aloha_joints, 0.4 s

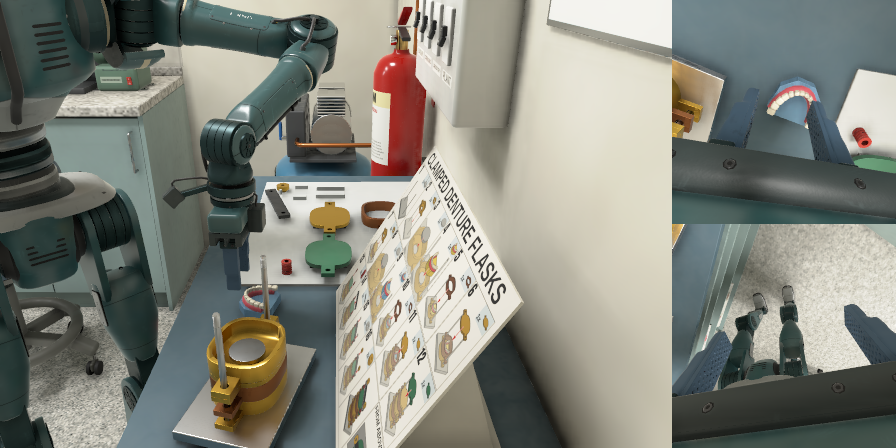R joints 119 47 -94 114 -65 98 -113, 377 -176 1225, 0 0 -100, 0 -100 0, 110. L joints 78 50 -104 113 -107 71 -68, 391 198 920, 1 -2 -100, -72 70 -2, 48. Torso joints 501. Base. Camera 1038 -150 1347, -69 58 -43, 65 76 0
[1.356, 0.872, -1.811, 1.968, -1.867, 1.238, -1.180, 0.43, 2.081, 0.823, -1.647, 1.984, -1.131, 1.703, -1.964, 1.00, 0.501, 0.000, 0.000, 0.000]

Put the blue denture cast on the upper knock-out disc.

[1.370, 0.943, -1.850, 1.899, -1.837, 1.180, -1.503, 0.43, 2.079, 0.823, -1.648, 1.987, -1.133, 1.701, -1.962, 1.00, 0.502, 0.000, 0.000, 0.000]
